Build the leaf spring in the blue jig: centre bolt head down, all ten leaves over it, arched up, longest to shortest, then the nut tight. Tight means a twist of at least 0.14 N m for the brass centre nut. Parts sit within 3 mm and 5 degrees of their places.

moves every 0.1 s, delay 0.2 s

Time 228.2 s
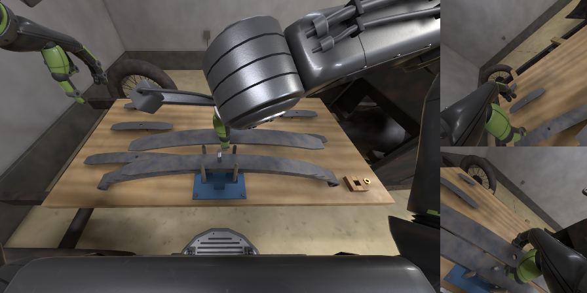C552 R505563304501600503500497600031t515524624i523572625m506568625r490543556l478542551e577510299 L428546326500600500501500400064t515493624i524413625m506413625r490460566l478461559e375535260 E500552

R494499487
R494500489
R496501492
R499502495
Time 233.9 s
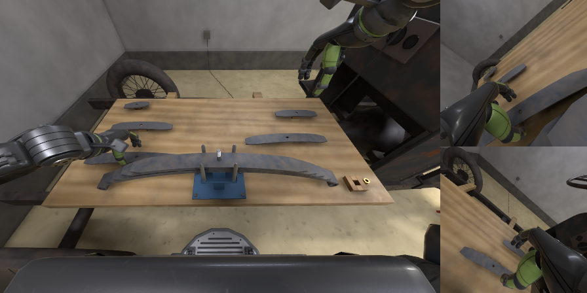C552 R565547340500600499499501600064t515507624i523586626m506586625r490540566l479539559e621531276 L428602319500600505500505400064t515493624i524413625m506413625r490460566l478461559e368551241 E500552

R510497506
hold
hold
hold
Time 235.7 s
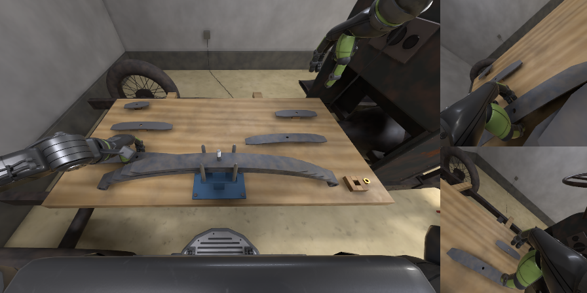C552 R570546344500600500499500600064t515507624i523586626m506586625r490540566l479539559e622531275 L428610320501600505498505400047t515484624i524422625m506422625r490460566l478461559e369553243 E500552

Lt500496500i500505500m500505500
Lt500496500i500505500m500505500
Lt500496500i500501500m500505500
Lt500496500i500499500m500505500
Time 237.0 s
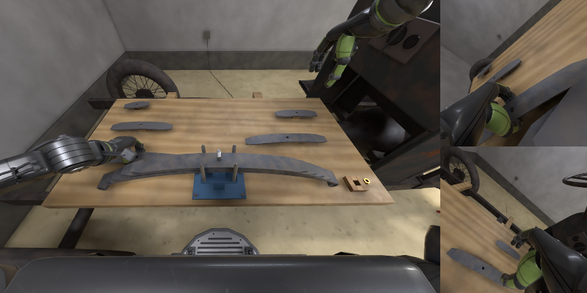C552 R570546344500600500499500600064t515507624i523586626m506586625r490540566l479539559e622531275 L428611320501600505498505400028t515475624i523429625m506434625r490460562l479460556e369553243 E500552

L501487499r500500497l500500498
L501486499
L501484499r500499498l500499498
L501486499
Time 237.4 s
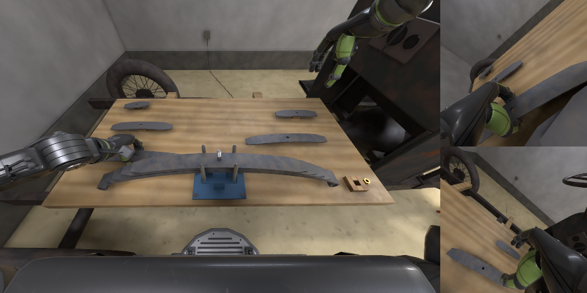C552 R570546344500600500499500600064t515507624i523586626m506586625r490540566l479539559e622531275 L428608320501600505498505400028t515475624i523429625m506434625r490460559l479460554e369552243 E500552

L500491499
Lr499499499l500499499
L501496499
L501496499
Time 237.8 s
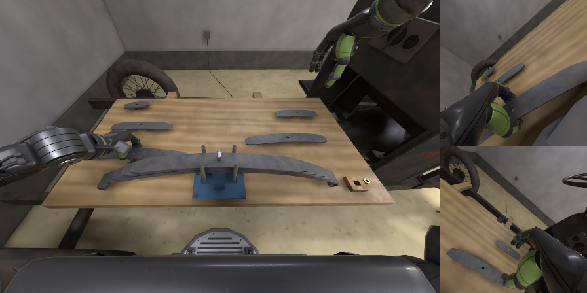C552 R570546344500600500499500600064t515507624i523586626m506586625r490540566l479539559e622531275 L428605320501600505498505400028t515475624i523430625m506434625r490459557l478459552e369552242 E500552

Lt502489498r500499499l500499499
L501496499
L503491499
L508485499
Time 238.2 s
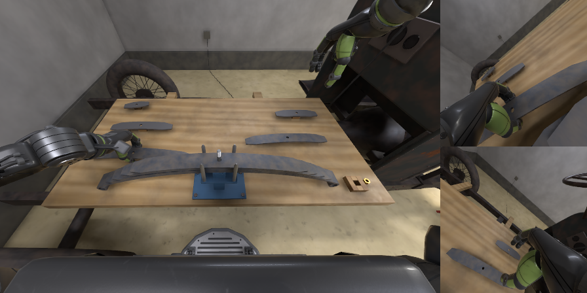C552 R570546344500600500499500600064t515507624i523586626m506586625r490540566l479539559e622531275 L428604320501600505498505400028t515475624i523430625m506434625r490458556l478458551e369552242 E500552

L516480498
L525476498
L535474498
L543473497499499500500
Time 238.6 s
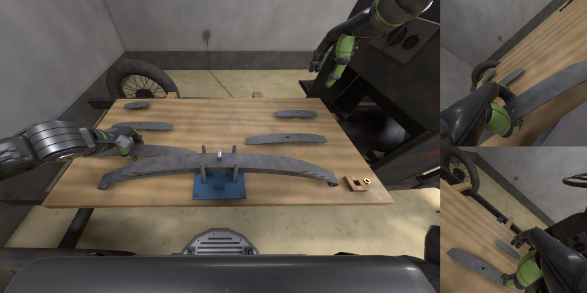C552 R570546344500600500499500600064t515507624i523586626m506586625r490540566l479539559e622531275 L437596319501600505498505400028t515476624i523430625m506434625r490458556l478458551e370551249 E500552

L546473496
R501501499 L546473497e528485556
R500507498501500500500 L546472497500499500500t500488497i500506499r500499499e533479554
R500516498 L546472496
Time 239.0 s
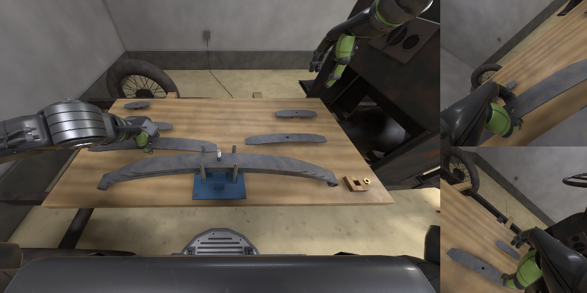C552 R570546344500600500499500600064t515507624i523586626m506586625r490540566l479539559e622531275 L454587318501600504499504400028t516476624i523430625m506434625r490458556l478458551e379548272 E500552

R501528499501499500500 L546473496
R500537500502498500500 L546472496499499500500
R500543501 L546472496e548467531
R500546500502499501500 L545473496e546461521
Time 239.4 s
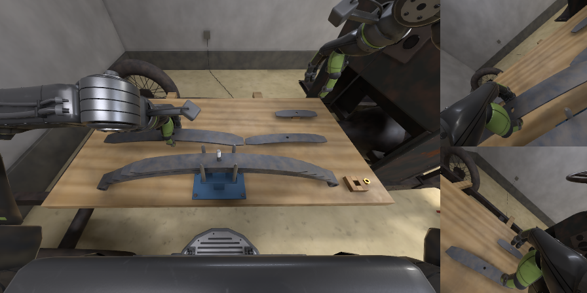C552 R570558344500600502497498600064t515507624i523586626m506586625r490540566l479539559e625537272 L474576317500600504501504400028t515475624i524430625m506434625r490457556l478458551e398538293 E500552

R499546499502499501500 L543474492e544457511
R499544499 L539476486e541460505
R499542500501499500500 L527483478500499499500e531465498
R498541499501499500500 L515491473e521473495
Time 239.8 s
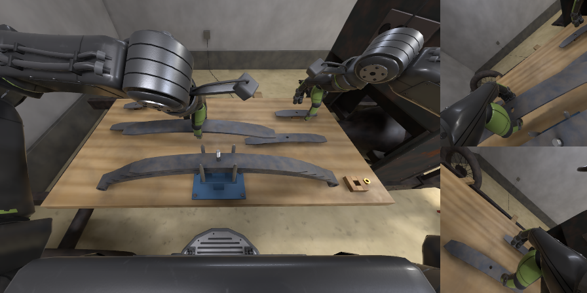C552 R570579345500600504497496600064t515507624i523586626m506586625r490540566l479539559e627544269 L493566313500600503501503400028t515475624i524430625m507434625r490457556l478458551e417520299 E500552

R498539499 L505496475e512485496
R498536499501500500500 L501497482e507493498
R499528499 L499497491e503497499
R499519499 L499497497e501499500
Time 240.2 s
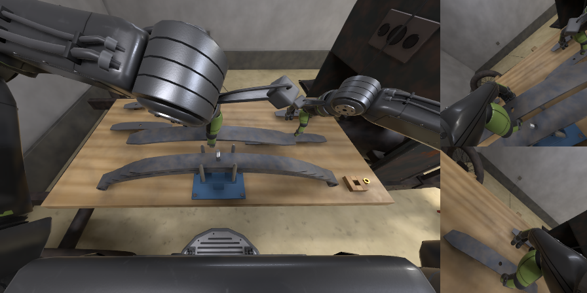C552 R569597346500600505496495600064t515507624i523586626m506586625r490540566l479539559e628550268 L498564304501600503502503400028t515475624i524430625m507434625r490457555l478458551e424512298 E500552

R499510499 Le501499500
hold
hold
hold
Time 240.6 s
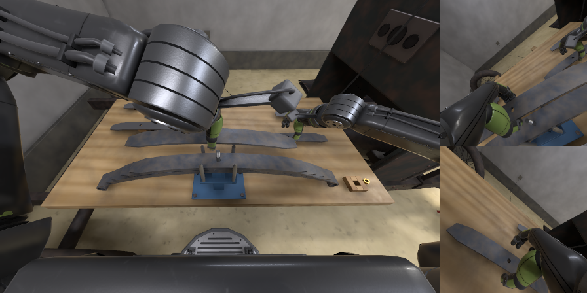C552 R569603345500600505496495600064t515507624i523586626m506586625r490540566l479539559e628552268 L498565303501600503502503400028t515475624i524430625m507434625r490457555l478458551e424512298 E500552

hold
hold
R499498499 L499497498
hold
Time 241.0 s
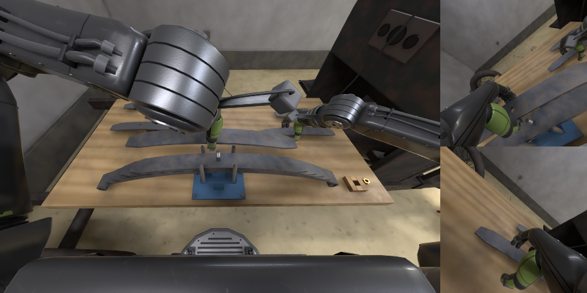C552 R569603345500600505496495600064t515507624i523586626m506586625r490540566l479539559e628552268 L498565303501600503502503400028t515475624i524430625m507434625r490457555l478458551e424513298 E500552

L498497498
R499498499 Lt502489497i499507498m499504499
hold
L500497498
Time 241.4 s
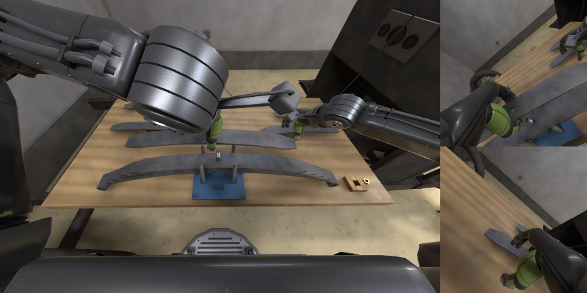C552 R569602345500600505496495600064t515507624i523586626m506586625r490540566l479539559e628552268 L497565303501600503502503400028t515475624i524430625m506434625r490457555l478458551e424513298 E500552

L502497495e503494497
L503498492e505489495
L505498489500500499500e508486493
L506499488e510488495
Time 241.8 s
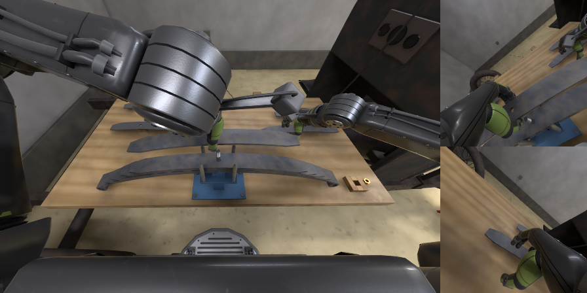C552 R569602345500600505496495600064t515507624i523586626m506586625r490540566l479539559e628552268 L499565300501600503502503400028t515475624i524430625m506434625r490457555l478458551e425510297 E500552

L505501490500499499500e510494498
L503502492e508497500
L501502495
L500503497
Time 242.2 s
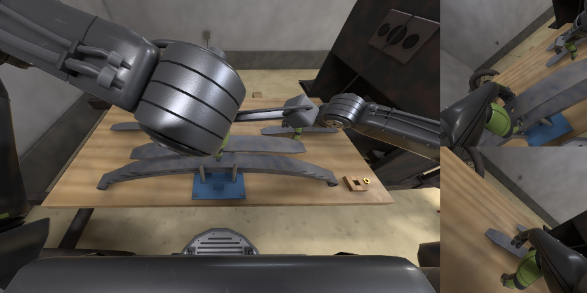C552 R569602345500600505496495600064t515507624i523586626m506586625r490540566l479539559e628552268 L501566297502600503503503400028t516475624i524430625m506434625r490457555l478458551e429507296 E500552

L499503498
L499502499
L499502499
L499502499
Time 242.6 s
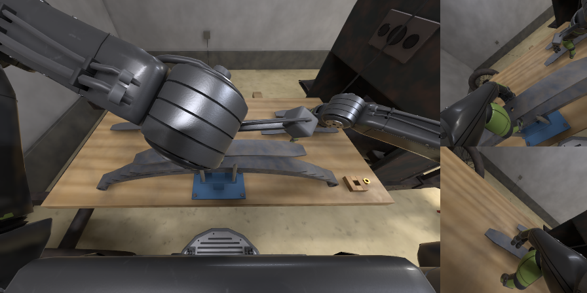C552 R569602346500600505496495600064t515507624i523586626m506586625r490540566l479539559e628552268 L501569297502600503503503400028t516475624i524430625m506434625r490457555l478458551e430508297 E500552

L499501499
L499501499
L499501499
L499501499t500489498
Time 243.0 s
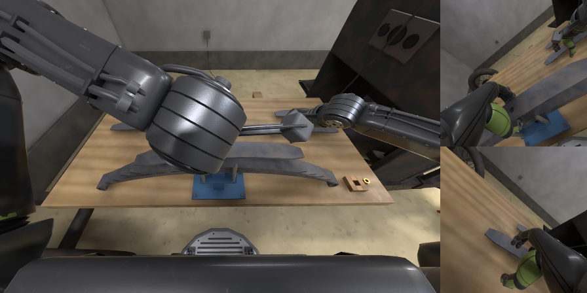C552 R569602345500600505496495600064t515507624i523586626m506586625r490540566l479539559e628552268 L501571297502600502503502400028t515475624i524430625m506434625r490457555l478458551e431508298 E500552

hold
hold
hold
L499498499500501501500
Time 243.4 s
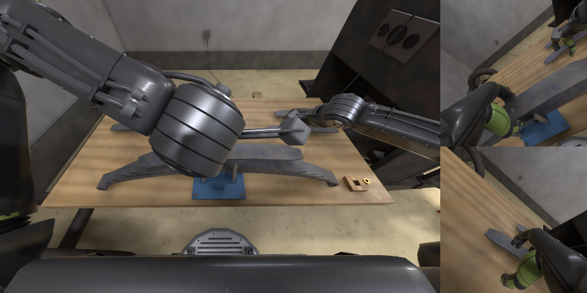C552 R569602345500600505496495600064t515507624i523586626m506586625r490540566l479539559e628552268 L501572297502600502503502400028t515475624i524430625m506434625r490457555l478458551e431509298 E500552

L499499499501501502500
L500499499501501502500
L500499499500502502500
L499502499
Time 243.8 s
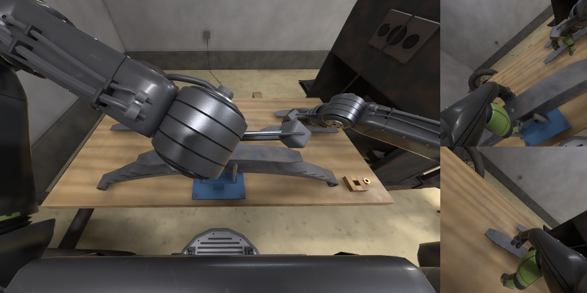C552 R569602345500600505496495600064t515507624i523586626m506586625r490540566l479539559e628552268 L501572297500600503501503400028t514475624i524430625m506434625r490457555l478458551e432509298 E500552

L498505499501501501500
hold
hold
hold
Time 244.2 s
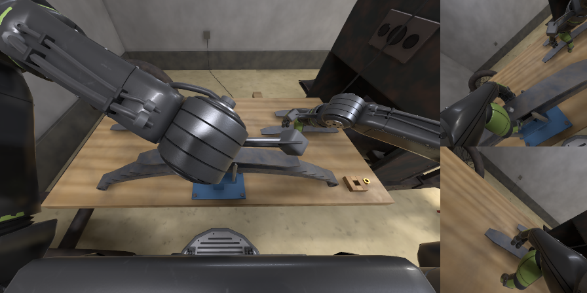C552 R569602345500600505496495600064t515507624i523586626m506586625r490540566l479539559e628552268 L501575297498600504499504400028t514475624i524430625m506434625r490457555l478458551e433510299 E500552

R506498504
R514499510 L499498499
R520499515
R524498518
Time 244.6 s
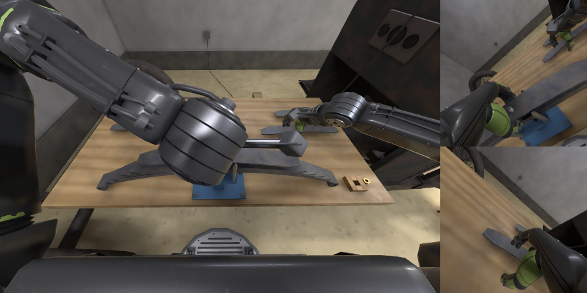C552 R573602349500600505496495600064t515507624i523586626m506586625r490540566l479539559e628552267 L501575297498600504499504400028t514475624i524430625m506434625r490457555l478458551e433510299 E500552

R525498518
R524499518501500500500
R521498515
R517498512
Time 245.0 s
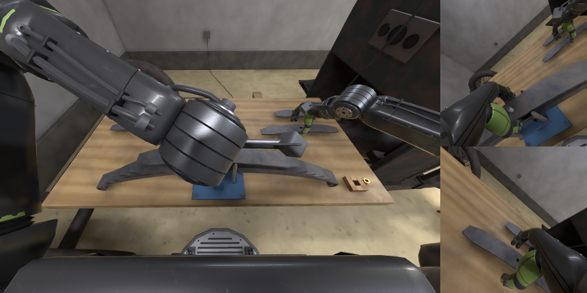C552 R583602356500600505495495600064t515507624i523586626m506586625r490540566l479539559e628552267 L501575297498600504499504400028t514475624i524430625m506434625r490457555l478458551e433510299 E500552

R509498506
hold
hold
R500504499500501500500t500506500i500496500m500495500 L499499499t501491498i500505499m500503499
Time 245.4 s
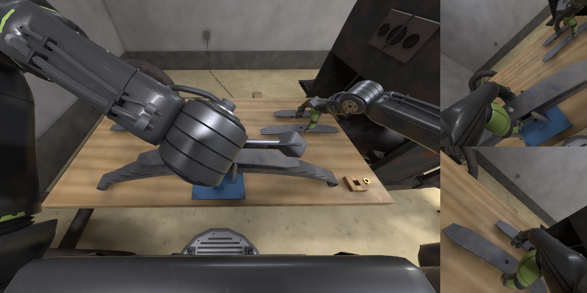C552 R588602359499600505495495600064t515507624i523586626m506586625r490540566l479539559e628552267 L501575297498600504499504400028t514475624i524430625m506434625r490457555l478458551e433510299 E500552

R501511498 L499500499t500497500i500502500m500501500
R500516498500501500500i500496500m500495500e500500501 L500500499t500501500i500499500m500499500
R500518498t500505500i500495500m500495500e500500500 L500500499t500503500i500497500m500496500
R500514499m500495500e499505501 L499501499t500504500i500495500m500494500
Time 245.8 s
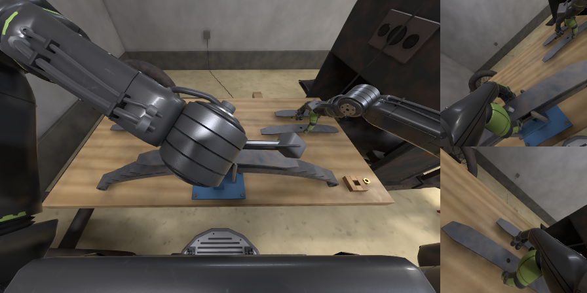C552 R588607359499600505497495600055t515513624i523582626m506582625r490540566l479539559e628552267 L501575297498600504500504400030t514477625i524429625m506434625r490457555l478458551e433510299 E500552

R499509499t500504500i500495500m500495500e500504500 L499501499t500514499i500482500m500478500r500502504l501502503
Rt500504500i500495500m500495500 L499502499t501516499i500486500m500475500r500501503l501503504
R499500499t500504500i500495500m500495500 L499503499t501512500i500492500m501475500r500502507l500501504
Ri500494500m500495500 Lt500503500m501494500r500501504l500501502
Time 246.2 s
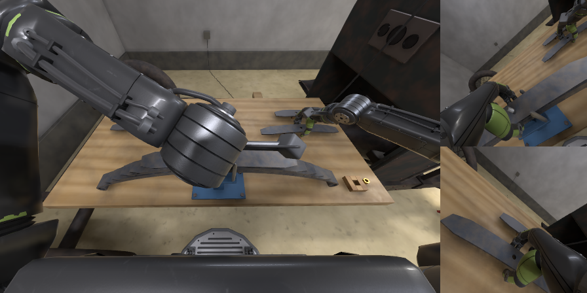C552 R589612359500600505497495600044t515517624i523576626m506575625r490540566l479539559e628554268 L501576297498600504500504400060t515490624i524414625m506416625r490459558l479460553e433510300 E500552

Rt500504500i500494500m500495500 L499498499m500504500l500500502
R499498499i500499500m500501500 L499490499499500500500t500498500m500507501r500500502
Rt499500500m500502500 L498481499499499499500r500500502l500500502
Rt500503499i500496499m500497499 L494471502498499498500r500500502
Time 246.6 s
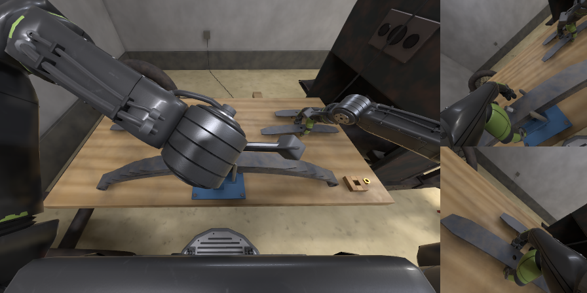C552 R589612359500600505497495600037t515520624i524572626m506572626r490540566l479539559e628554267 L501575297498600503500503400066t515494624i524414625m506412625r490460563l478460556e433510299 E500552

Rt500508499i500493499m500494499r500500497l500500498 L488464507498499498500m500501500r500500502l500500502
Rt501511498i499491498m500492498 L476470515498499499500r500500502
Rt501511498m500495498r500500497l501500497 L466481523l501500501
Rt501512498m500495499r500500497 L460488528l501500501
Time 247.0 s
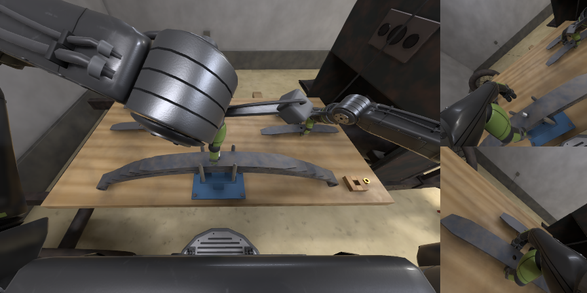C552 R588612359499600505497495600034t515521624i524571626m506570625r490540564l479540558e628554268 L496562301500600500501500400064t515493624i524414625m506413625r490460565l478460558e421508295 E500552

Rt501511498l501501498 L459491529e455517484
R499496499r500500497l500500498 L459492529l500501501e459517482
R499494499 L459492529e463518481
R499490500t501512498i500493499r500501497l500500498 L459492529
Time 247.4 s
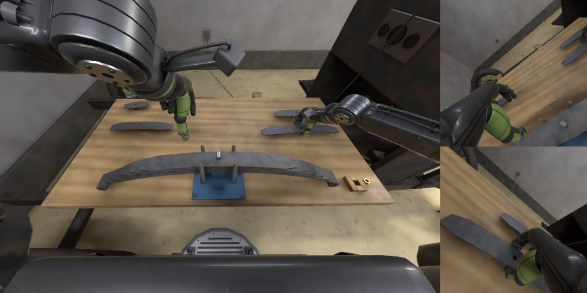C552 R589612359500600505497495600033t515521624i523570625m507569625r490540560l479540555e628554267 L476557315500600500501500400064t515493624i524414625m506414625r490460566l479461560e401516288 E500552

R499486500 L458492528
R499485499r500501498l500501498 L458492528
R500484499 L459491529
R500487499r500501498l500501498 L459491529
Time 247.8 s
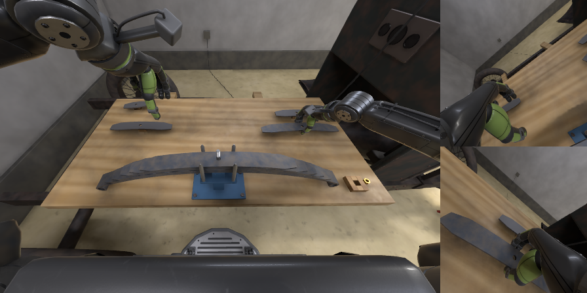C552 R589607359500600505497495600033t515522624i524570625m507569625r490541558l478540552e628553267 L459554329500600500501500400064t515493624i524414625m506414625r490460566l478461560e389524280 E500552

R500491499 L459492528
L459492528e490507489
Rt502511498r499502499l500501500 L459492529e492505491
R499496499 L459492528e496504496
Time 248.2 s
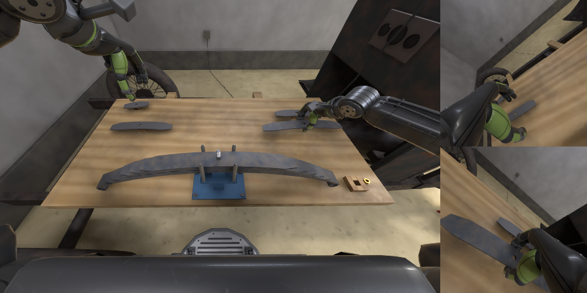C552 R589605359499600505497495600033t515522624i524571626m507569625r490542556l478541551e629552267 L443551341500600500501500400064t515493624i524414625m506414625r490460566l478461560e383529274 E500552

L459492528e498503499
L461492527e500502501
L464492525
L472494519
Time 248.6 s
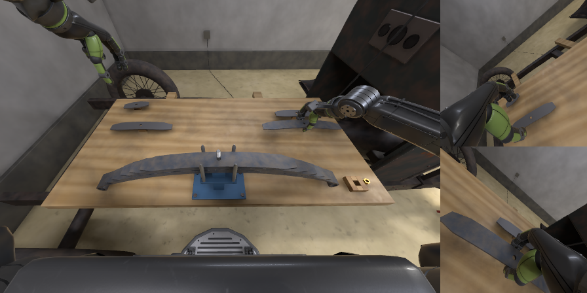C552 R589605359499600505497495600033t516521624i524570626m507569625r489543556l478542551e629552267 L425548354500600500501500400064t515493624i524414625m506414625r490460566l478461560e382530273 E500552

L481495513
L490497506
hold
L500499498500500500500
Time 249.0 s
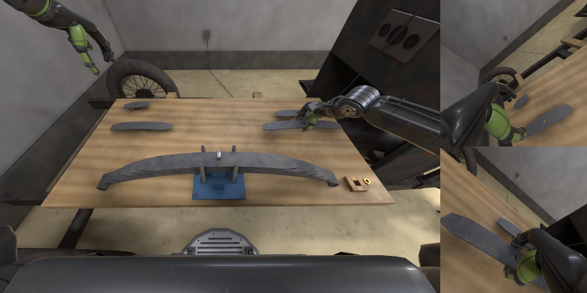C552 R589605359500600505497495600033t516521624i524570626m507569625r489543556l478542551e629552266 L416546360500600500501500400064t515493624i524414625m506414625r490460566l478461560e383531275 E500552

hold
hold
Lt500502501i499497501m500505499
Lt500507501i496490501m499522490
